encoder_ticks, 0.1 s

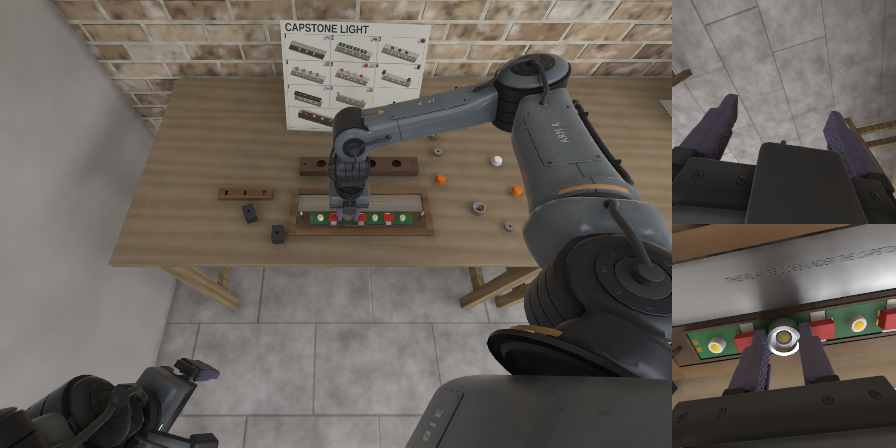R joints 77 66 -98 107 -72 -11 1, 409 -370 877, 0 -1 -100, -78 -62 0, 32. L joints 140 21 -132 134 -45 21 -155, 340 121 1077, 0 0 -100, 20 -98 0, 94. Torso joints 454. Base. Head -52 63. Camera 199 -50 1567, 28 -36 -89, -79 -62 0
2918,2794,934,3263,1225,1919,2064,32,3646,2289,546,3575,1538,2291,288,94,454,0,0,2048,1457,2765

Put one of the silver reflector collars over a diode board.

2918,2794,934,3264,1226,1919,2064,47,3646,2289,546,3575,1538,2291,288,94,454,0,0,2048,1459,2765
